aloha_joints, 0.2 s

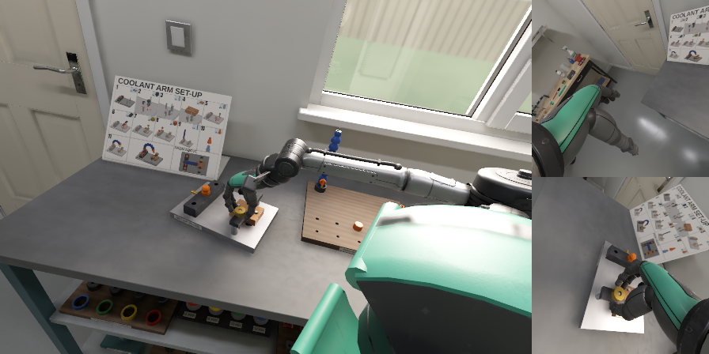R joints 105 109 -103 123 70 -49 21, 421 -441 84, -1 -2 -100, 100 -1 -1, 34, tips 15 23 125, 23 71 125, 6 71 125, -10 40 66, -21 39 60. L joints 122 -4 -49 55 51 -112 45, 554 -38 489, 0 0 -100, -100 0 0, 96, tips 15 12 123, 21 -106 124, 4 -106 125, -13 -107 122, -28 -104 102. Torso joints 199. Base. Head -53 26. Camera 134 -74 488, 45 -72 -53, -79 -60 14
[2.124, -0.064, -0.856, 0.958, 0.882, -1.952, 0.783, 1.00, 0.015, 0.012, 0.123, 0.021, -0.106, 0.124, 0.004, -0.106, 0.125, -0.013, -0.107, 0.122, -0.028, -0.104, 0.102, 1.833, 1.894, -1.806, 2.149, 1.225, -0.852, 0.364, 0.35, 0.015, 0.023, 0.125, 0.023, 0.071, 0.125, 0.006, 0.071, 0.125, -0.010, 0.040, 0.066, -0.021, 0.039, 0.060, 0.199, 0.000, 0.000, 0.000, -0.932, 0.460]

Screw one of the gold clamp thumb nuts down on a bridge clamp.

[2.125, -0.065, -0.856, 0.956, 0.883, -1.952, 0.782, 1.00, 0.015, 0.012, 0.123, 0.021, -0.106, 0.124, 0.004, -0.106, 0.125, -0.013, -0.107, 0.122, -0.028, -0.104, 0.102, 1.831, 1.866, -1.793, 1.999, 1.679, -0.828, -0.337, 0.35, 0.015, 0.023, 0.125, 0.023, 0.071, 0.125, 0.006, 0.071, 0.125, -0.010, 0.040, 0.066, -0.021, 0.039, 0.060, 0.199, 0.000, 0.000, 0.000, -0.931, 0.459]
